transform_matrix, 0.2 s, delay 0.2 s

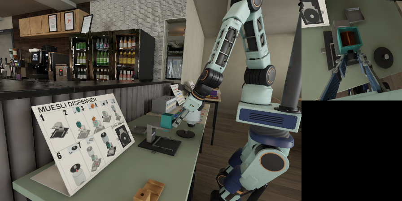R 355 263 152, 54 -21 -82, 15 -93 34, 31. Base. Camera 82 965 383, 52 -83 -17, -84 -54 5
matrix: 0.828 0.152 0.539 0.355 0.307 -0.928 -0.211 0.263 0.468 0.340 -0.815 0.152; gripper: 0.031
base: 0.000 0.000 0.000

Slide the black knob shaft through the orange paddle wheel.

matrix: 0.828 0.153 0.539 0.352 0.308 -0.928 -0.210 0.266 0.468 0.340 -0.816 0.159; gripper: 0.050
